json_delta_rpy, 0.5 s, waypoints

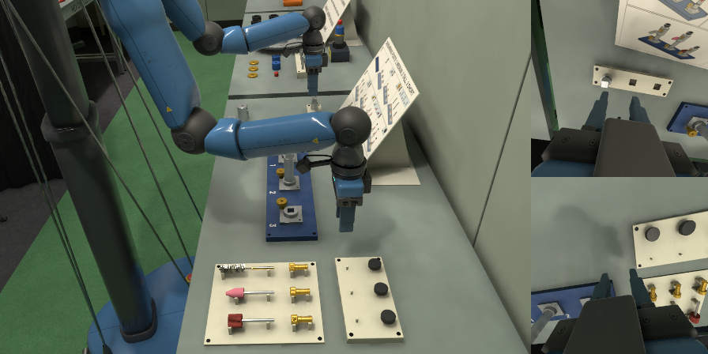R 443 -426 90, 0 0 -100, -26 -97 0, 36. L 590 190 112, -1 0 -100, -26 -96 1, 40. Base. Camera 131 -1085 707, 18 80 -57, 97 -25 -5

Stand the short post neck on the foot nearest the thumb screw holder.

{"right": {"position": {"x": 0.0, "y": -0.2, "z": -0.1}}, "left": {"position": {"x": 18.5, "y": 28.6, "z": -26.9}, "rotation": {"roll": 0.2, "pitch": -0.3, "yaw": 0.0}}}
